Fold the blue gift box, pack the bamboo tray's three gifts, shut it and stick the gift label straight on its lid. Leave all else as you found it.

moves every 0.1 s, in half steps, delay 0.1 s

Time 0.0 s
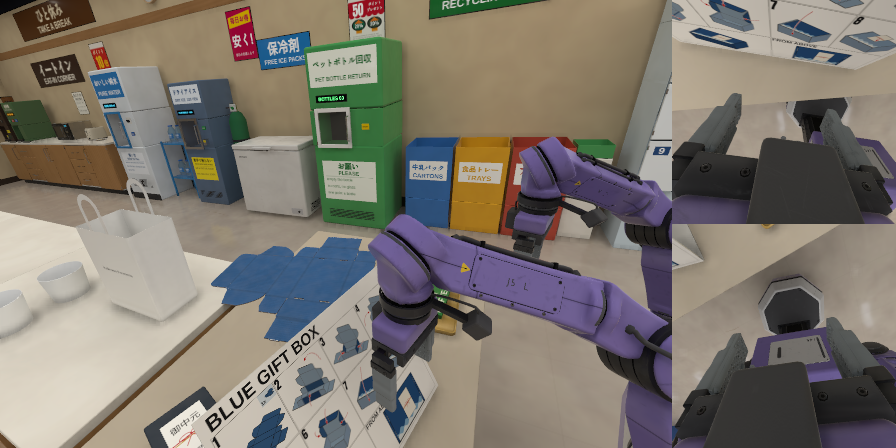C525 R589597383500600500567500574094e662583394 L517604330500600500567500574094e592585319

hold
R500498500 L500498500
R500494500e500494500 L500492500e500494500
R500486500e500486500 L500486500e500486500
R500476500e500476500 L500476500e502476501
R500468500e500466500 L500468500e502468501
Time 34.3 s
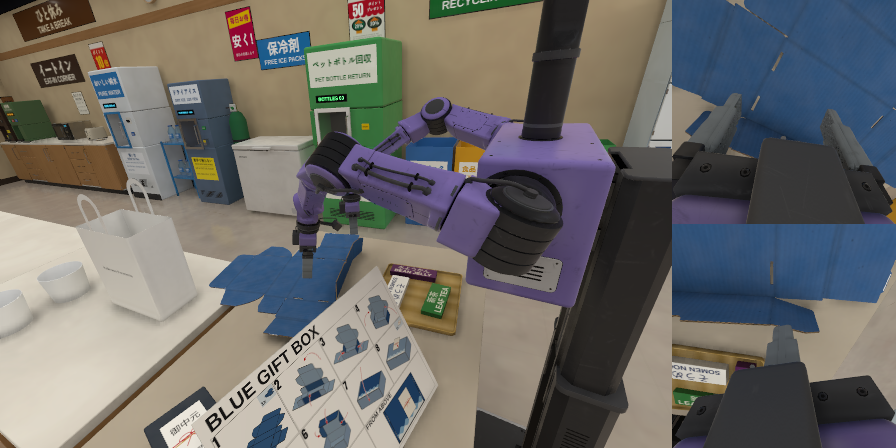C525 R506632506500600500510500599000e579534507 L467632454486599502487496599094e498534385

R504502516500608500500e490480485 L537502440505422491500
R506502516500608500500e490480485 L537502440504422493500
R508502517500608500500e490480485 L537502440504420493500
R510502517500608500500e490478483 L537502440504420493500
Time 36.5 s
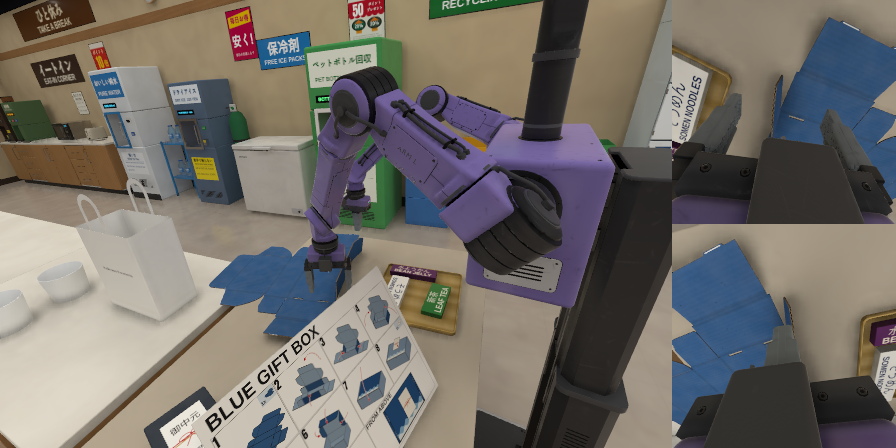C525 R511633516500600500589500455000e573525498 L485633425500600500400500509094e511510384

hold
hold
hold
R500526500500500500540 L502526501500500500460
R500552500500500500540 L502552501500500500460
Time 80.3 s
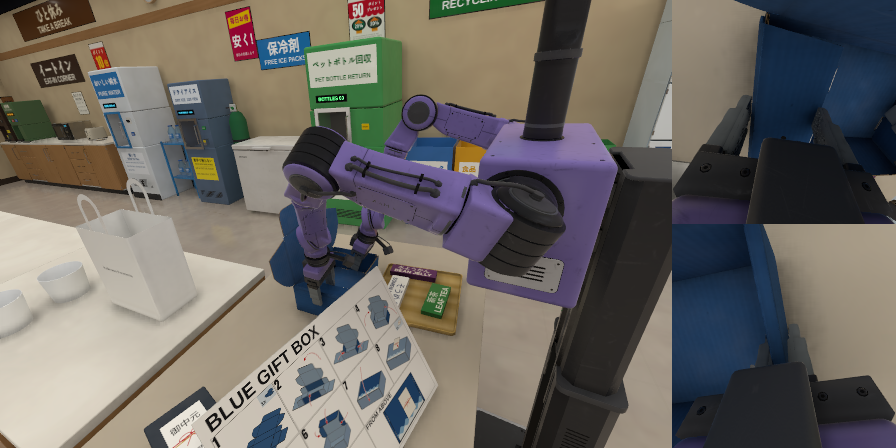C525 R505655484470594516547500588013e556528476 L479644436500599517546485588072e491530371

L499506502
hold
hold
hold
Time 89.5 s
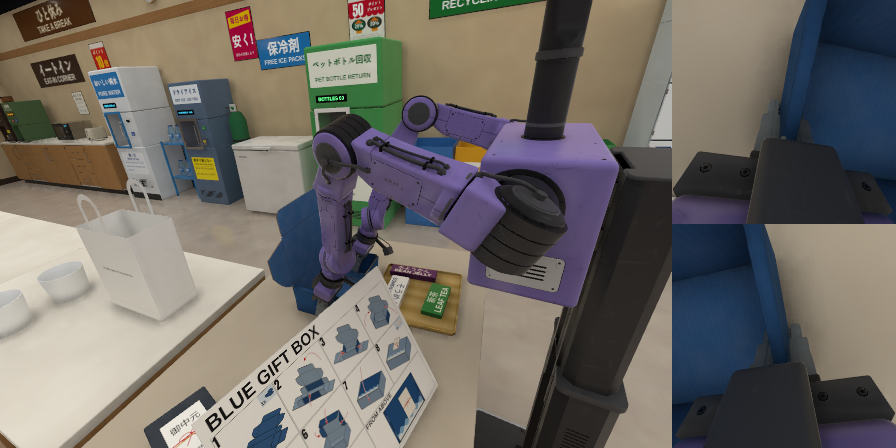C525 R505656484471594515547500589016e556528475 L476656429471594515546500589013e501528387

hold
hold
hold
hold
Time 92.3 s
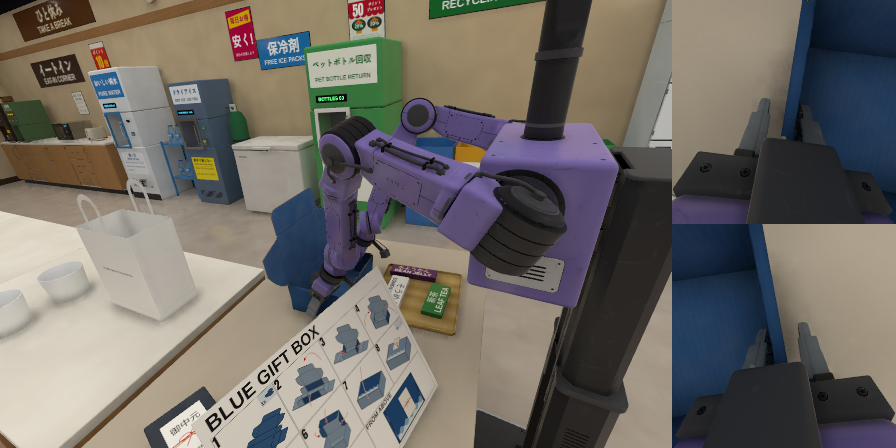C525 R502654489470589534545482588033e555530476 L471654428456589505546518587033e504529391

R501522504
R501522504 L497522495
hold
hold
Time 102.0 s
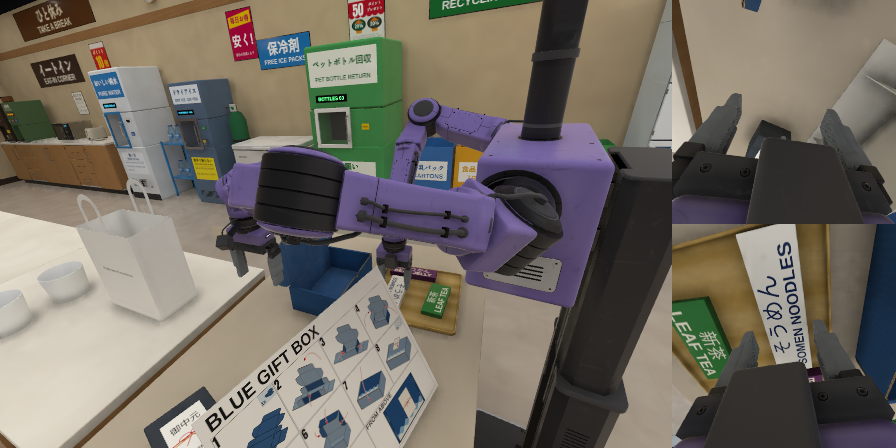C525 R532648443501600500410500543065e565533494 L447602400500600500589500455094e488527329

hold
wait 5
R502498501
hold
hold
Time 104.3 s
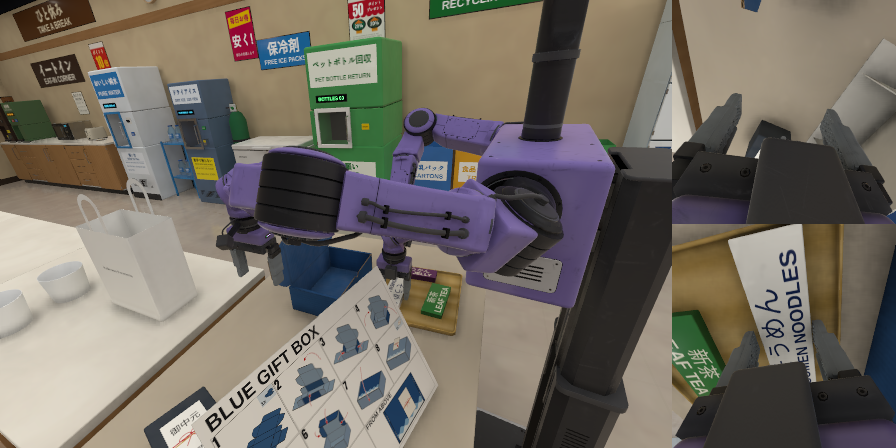C525 R532655442500600500409500542062e562540492 L447601400500600500589500455094e488528329

hold
R502500501500500500497
hold
R500500500500500500497
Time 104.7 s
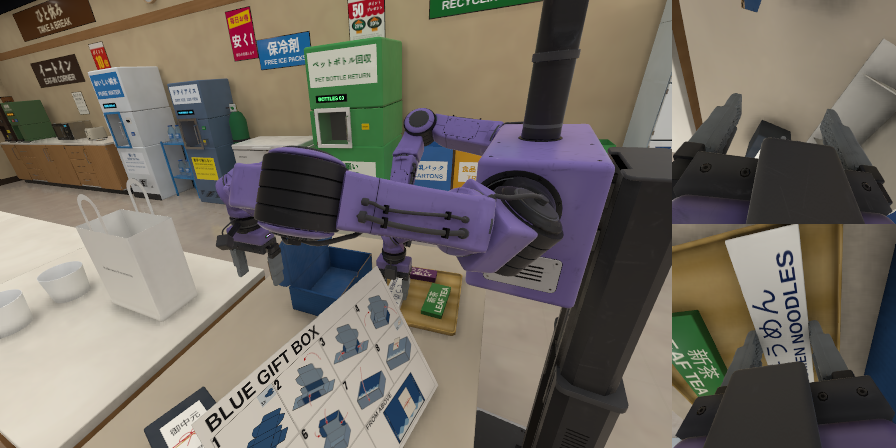C525 R532655442500600500409500542056e562540492 L447601400500600500589500455094e488528329

R500500500
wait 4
R500496500
R500480500
R500456500
R500420500
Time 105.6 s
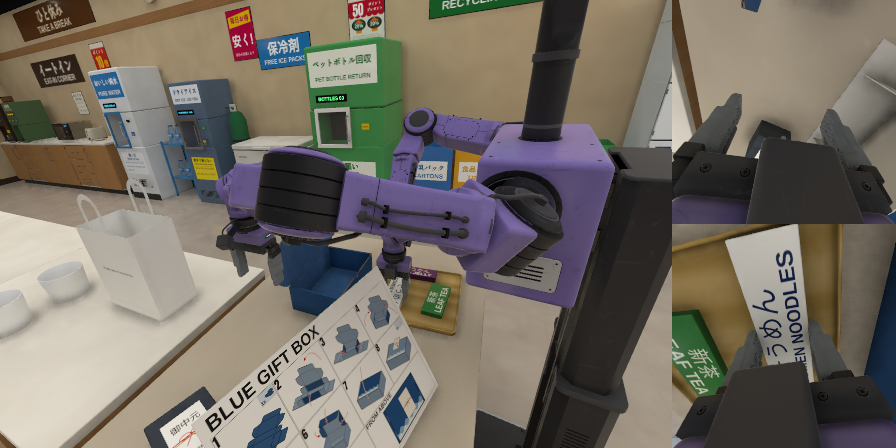C525 R532655442500600500409500542055e562539492 L447602400500600500589500455094e488528329

R496390501e537430516
R475372508e544428521
R447372519500502500500e541442518
R404408533e517478507
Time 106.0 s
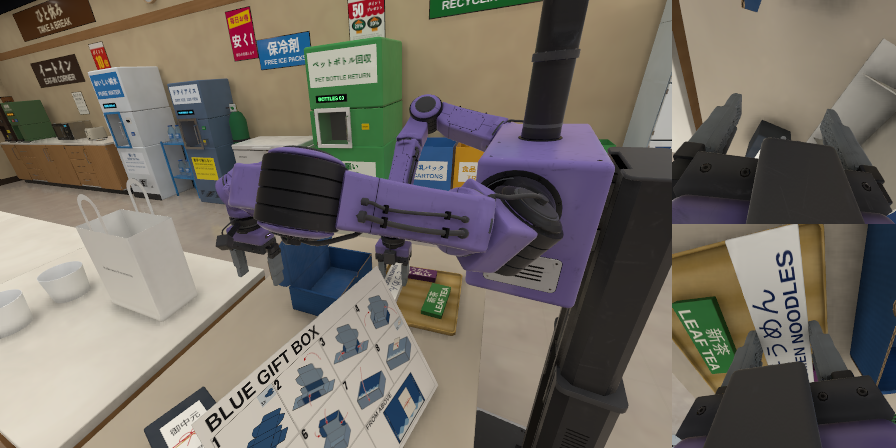C525 R531640443500600500409500542055e567529494 L447601400500600500589500455094e488528329

R367452544500504500500e487518494
R350490548e464548482
R350508546500504500500e454560473
R371512539
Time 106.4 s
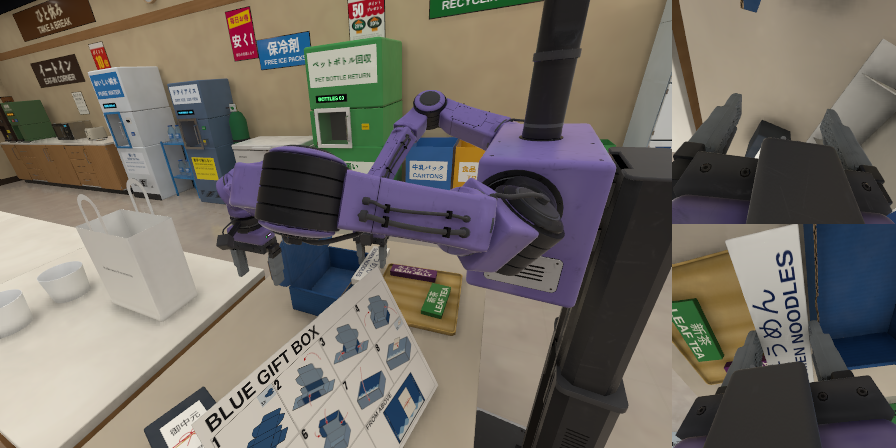C525 R514629449500600500410500544055e567529494 L448601400500600500589500455094e488528329

R398512530
R436508520499502502500
hold
R488500505
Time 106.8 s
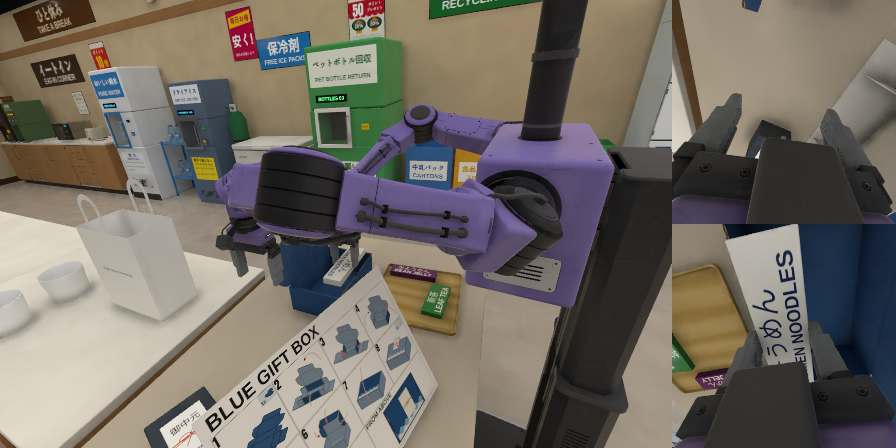C525 R496631454501600500410501545055e561537490 L447602400500600500589500455094e488528329

hold
hold
hold
R500520500
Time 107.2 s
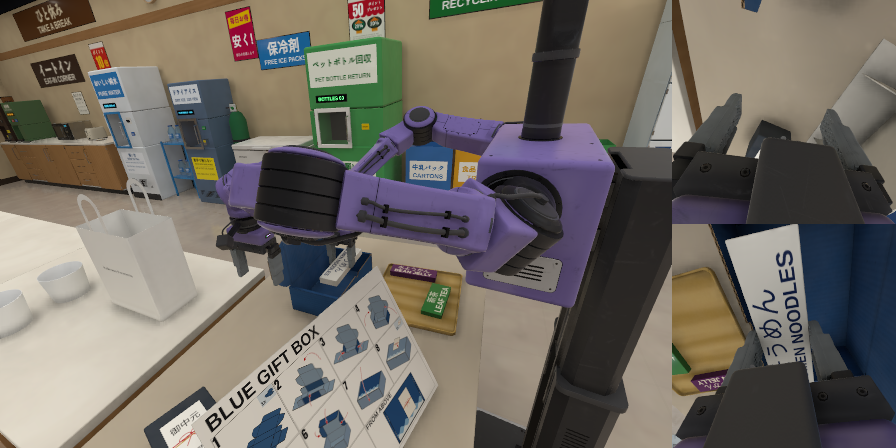C525 R494631455500600500411500545055e560538489 L447602400500600500589500455094e488528329

R500542500
R501570498
R499586498e486554490
R500592500e484566489
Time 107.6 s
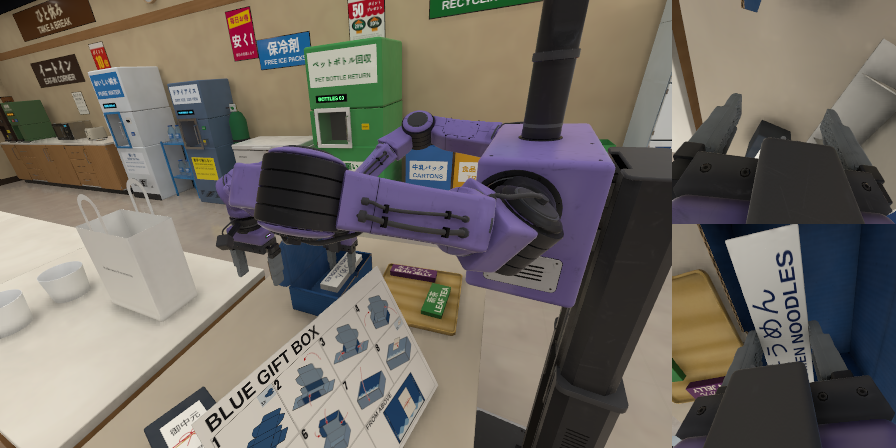C525 R494638454500600500411500545055e559541488 L447601400500600500589500455094e488528329

R501590498e487564488
R500576500
R501558498
R500536500
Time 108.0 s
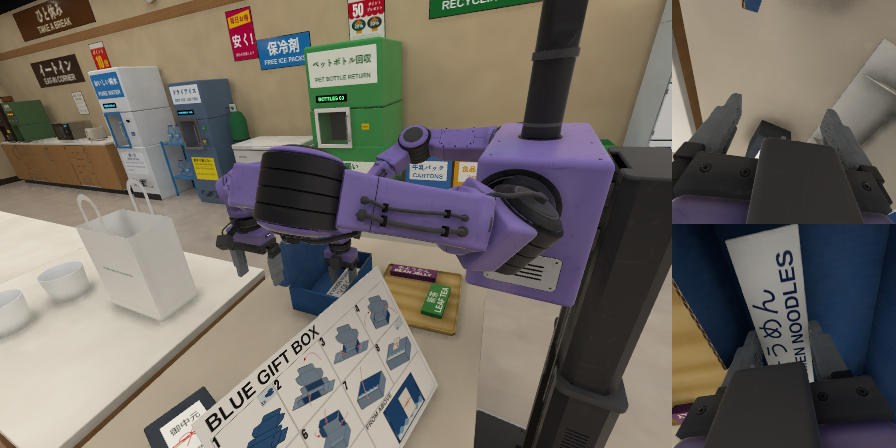C525 R494652454501600500411501545055e557551486 L447602400500600500589500455094e488527329

hold
hold
hold
hold
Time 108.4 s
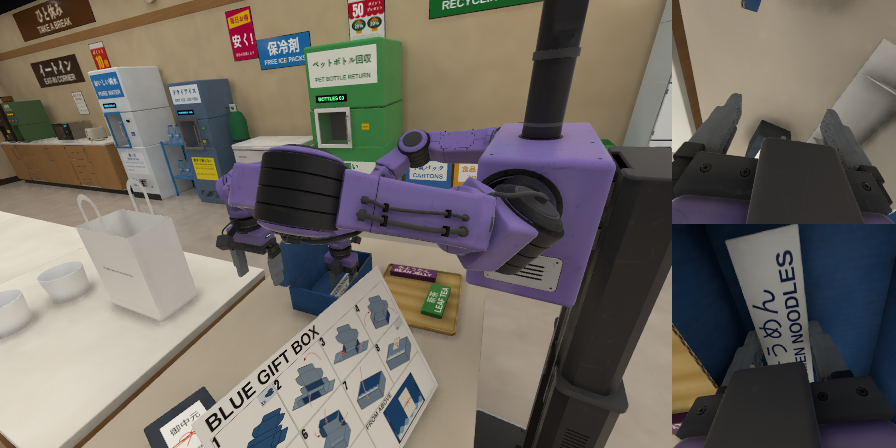C525 R494655454500600500411500545055e556554485 L448601400500600500589500455094e488527329

R502502501500500500506
hold
hold
hold
R500496500
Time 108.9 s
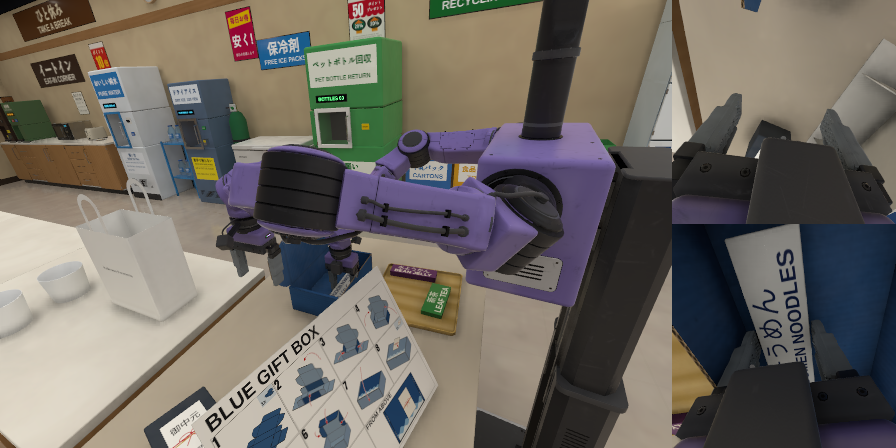C525 R494656454500600500411500545061e556554485 L447602400500600500589500455094e488527329

R500476500
R500448500
R500414500
R506388502500502500500e521424522
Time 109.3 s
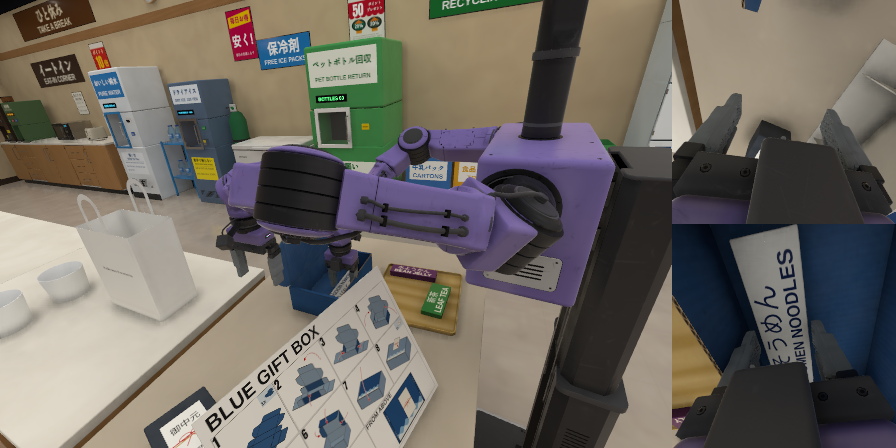C525 R494651454500600500411500545061e556552486 L447602400500600500589500455094e488527329

R527378507500516500500e533412532
R553384517500532500500e550402543
R584412527500552500500e563404549
R604442535501566498500
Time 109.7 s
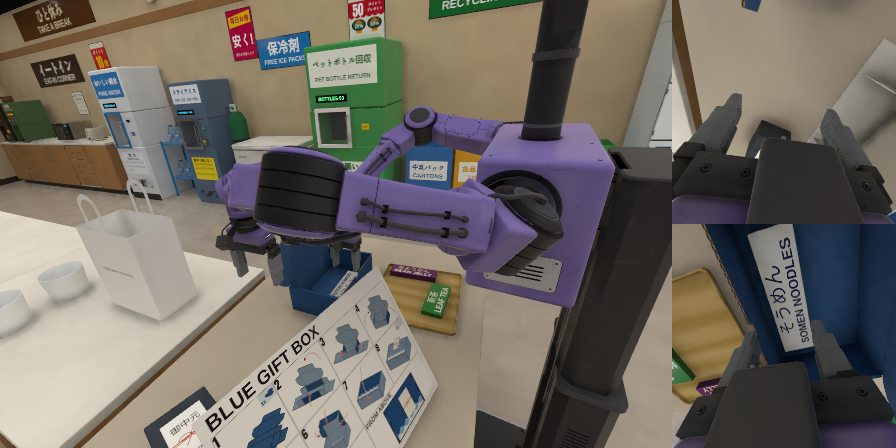C525 R498633456499600500416499554061e561538491 L447602400500600500589500455094e488528329

R616468538499576498500
R620480539499578498500
R616488536499580498500e573434529
R613492535499580498500e570440524
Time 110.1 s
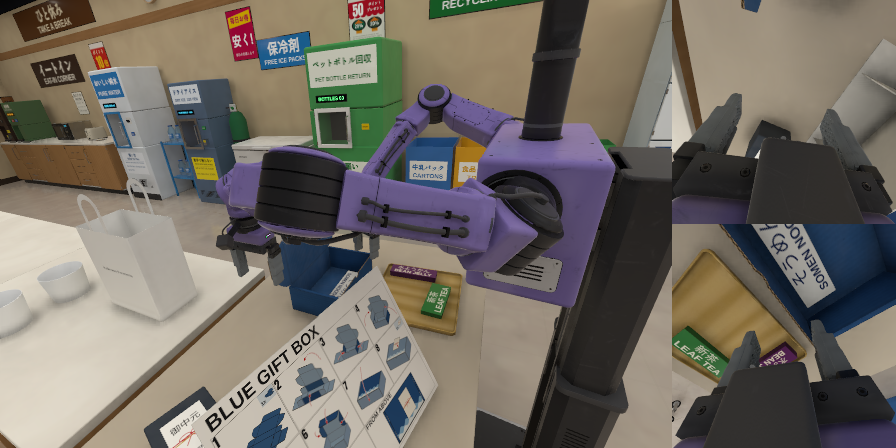C525 R516627462499600500443500582061e572524497 L448601400500600500589500455094e488528329

R607498532499580498500e564446516
R601502532501580498500e558450508
R596508529501580498500e551454502
R590514527501580498500e542460497
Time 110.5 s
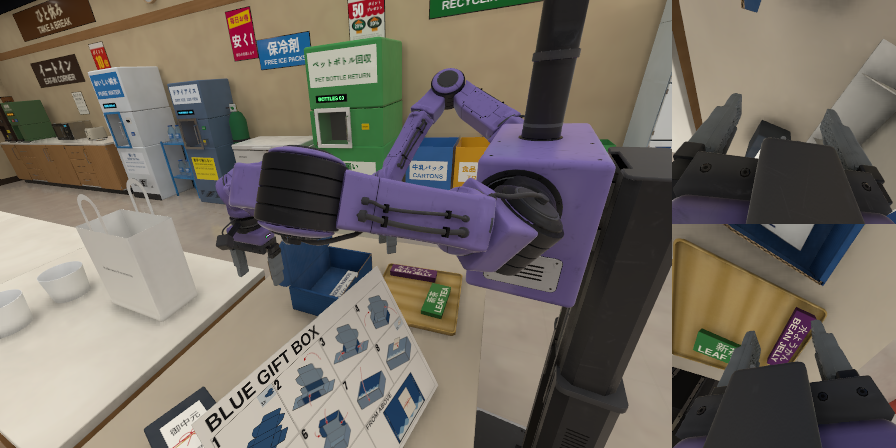C525 R533627467500600500484500599061e583515500 L448602400500600500589500455094e488528329

R589530523500580500500e524468490
R586550520500576500500
R573580512501562498500
R557602503501542498500e428528468
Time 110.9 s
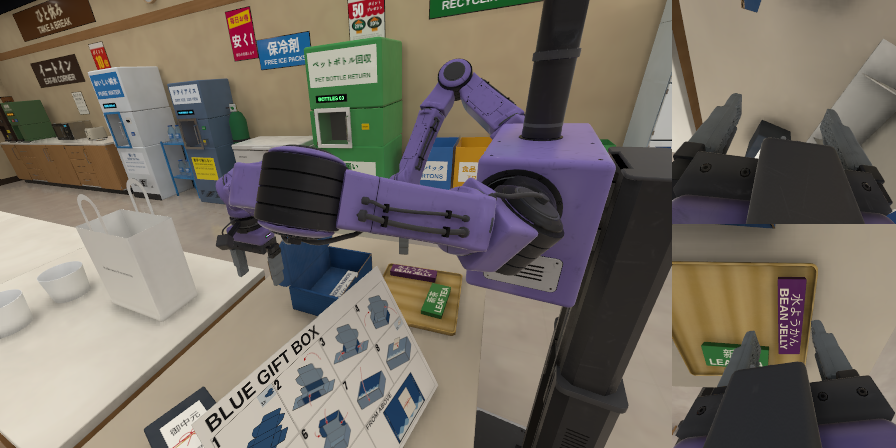C525 R547632471499600500527500596061e588509499 L448601400500600500589500455094e488527329

R538604496
R523590492498510499500
R512558493
hold
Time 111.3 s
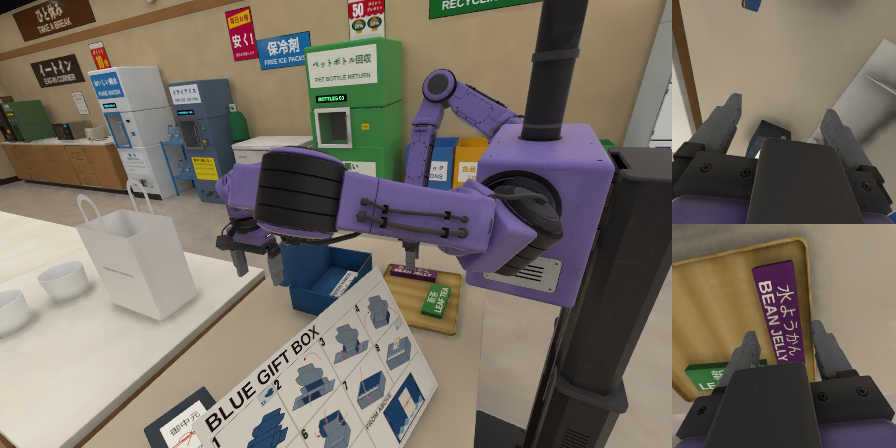C525 R553648470500600500540500592061e577515495 L447602400500600500589500455094e488528329

R504512499
hold
hold
hold
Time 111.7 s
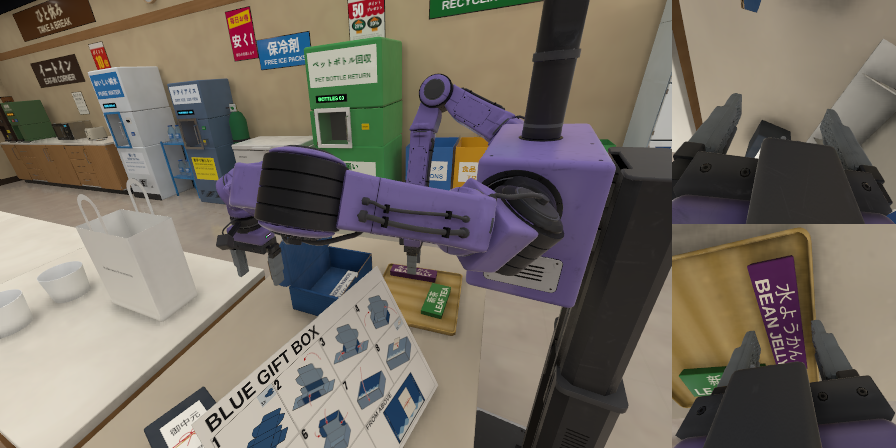C525 R553650470500600500540500592061e574517494 L448601400500600500589500455094e488528329

R498510499500500500492
R499520498
R501526498
R500528500
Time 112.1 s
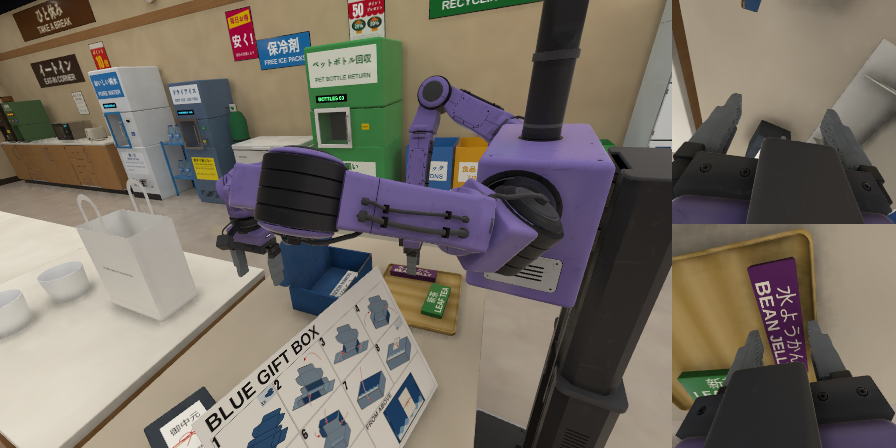C525 R553652470500600500540500592053e573518494 L448601400500600500589500455094e488528329

R500520500
hold
hold
hold
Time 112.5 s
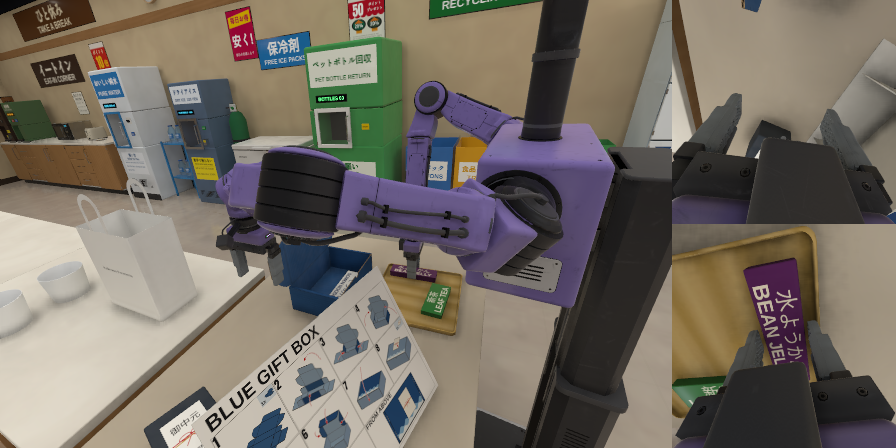C525 R553655470500600500540500592053e571521494 L447602400500600500589500455094e488528329

hold
R500500500500500500497
hold
R500500500500500500497
hold
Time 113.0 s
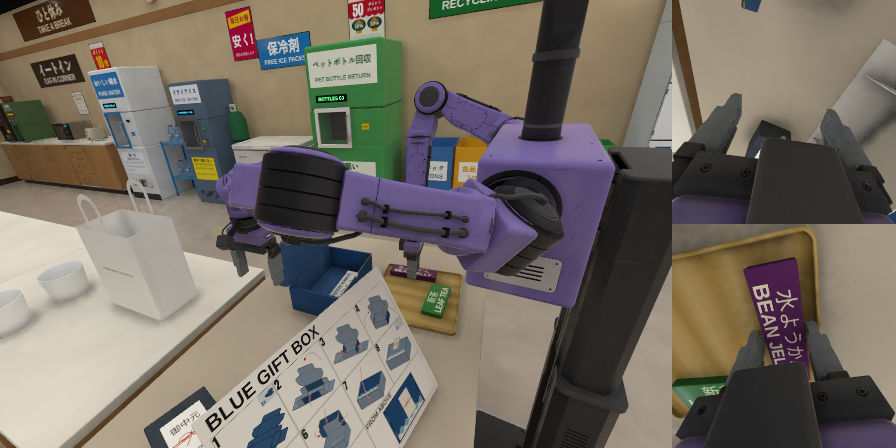C525 R553655470500600500540500592050e571522494 L447602400500600500589500455094e488528329

R500500500500500500497
hold
R500500500500500500497
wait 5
R499488502
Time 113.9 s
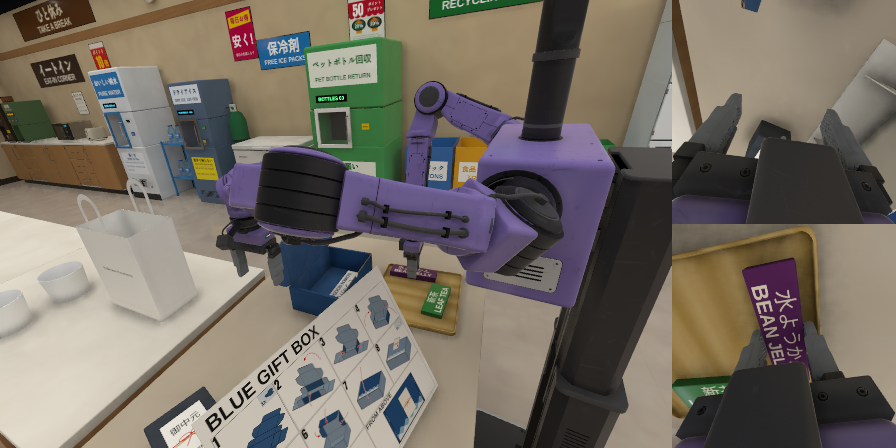C525 R553655470500600500540500592045e571522494 L447601400500600500589500455094e488528329

R497470503
R493440504
R490410506e560432506
R480386505502492501500e586430520
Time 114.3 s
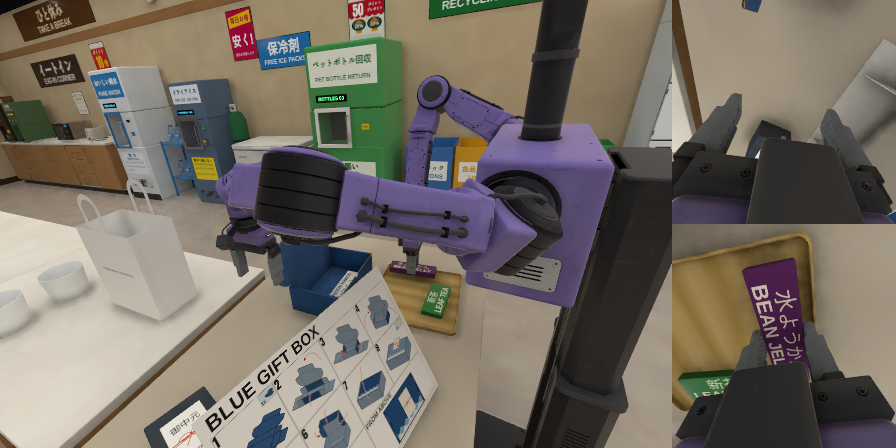C525 R552650471500600500540500592045e573518493 L447602400500600500589500455094e488528329

R466374501500476500500e597442531
R452390495500456500500e580468533
R439422489498438499500e544498529
R431456485500426500500e506524522
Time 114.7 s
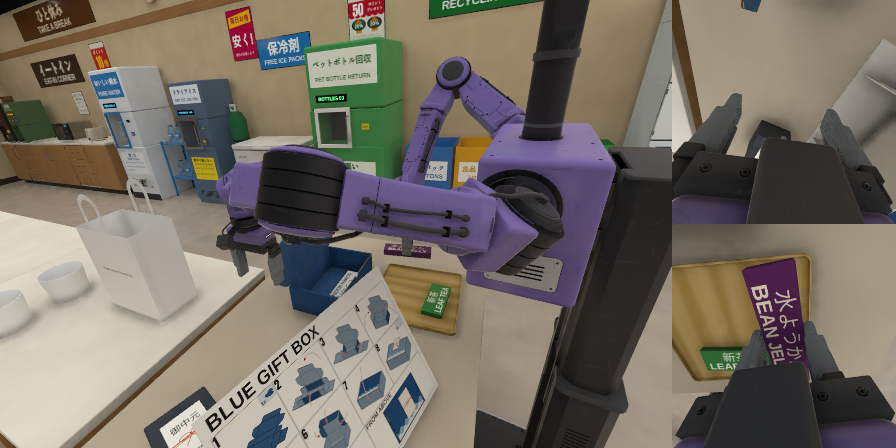C525 R547632471500600500527500596045e586508497 L448601400500600500589500455094e488527329

R426480482500420500500e481538517
R420494480500418500500e465546513
R413500478500418500500e454552508
R399504476500418500500e444558499
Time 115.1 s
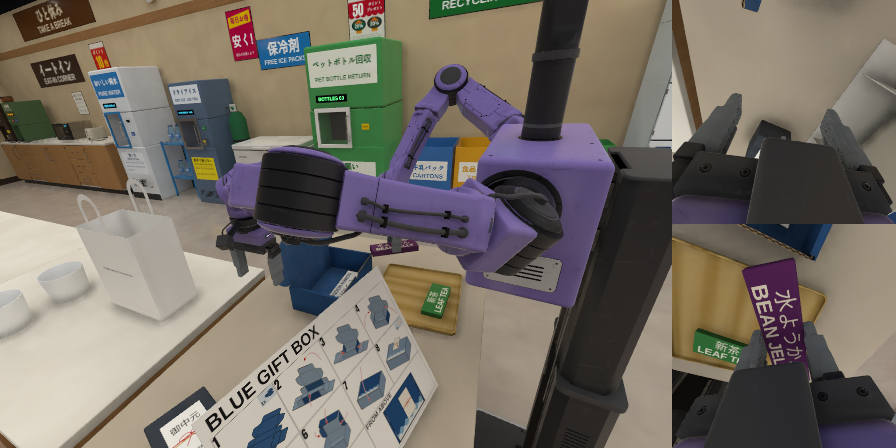C525 R535628468500600500483500599045e586513500 L447602400500600500589500455094e488528329

R382504476500418500500e434566490
R364506475500420500500
R345508474499422502500
R339510474499426502500
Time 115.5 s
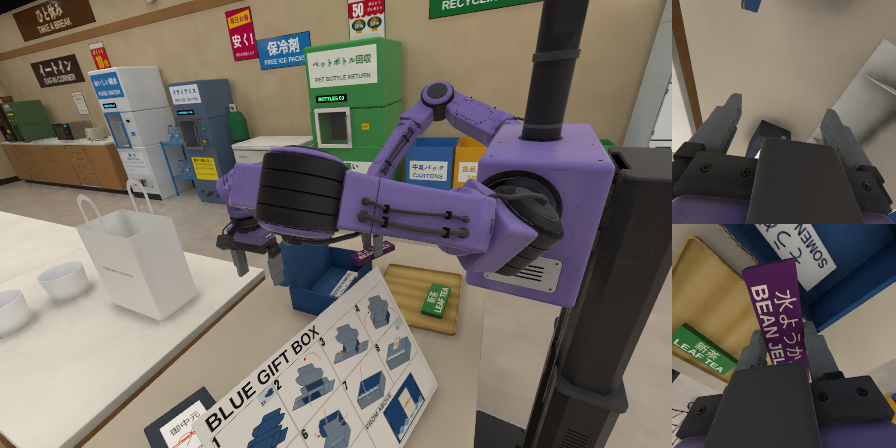C525 R516629464501600500442500582045e575523499 L448601400500600500589500455094e488528329

R340510476499432502500
R356508479499442502500e427588440
R381506481499452502500
R416504487499466502500
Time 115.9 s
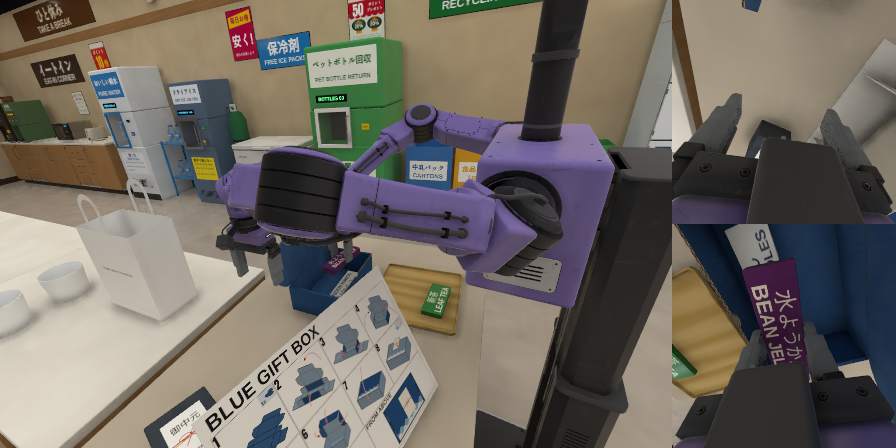C525 R491631461501600500417501555045e562536491 L447602400500600500589500455094e488528329

R452502493
hold
hold
hold
